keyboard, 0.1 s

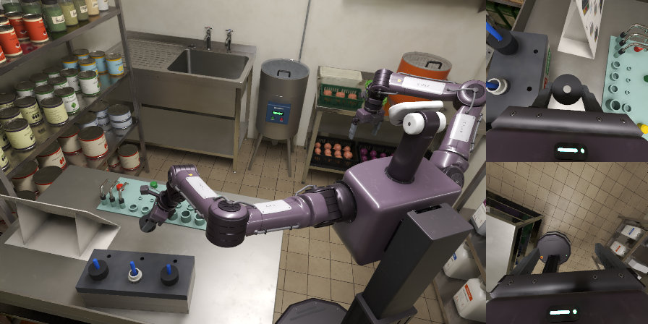R 571 755 1161, 0 100 0, 95 0 32, 110. L -287 901 747, -57 82 3, 4 0 100, 55. Base. Camera 1109, 4 63 78, 100 -6 0

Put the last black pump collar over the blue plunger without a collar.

L> a1 r10 s21 q1 x6
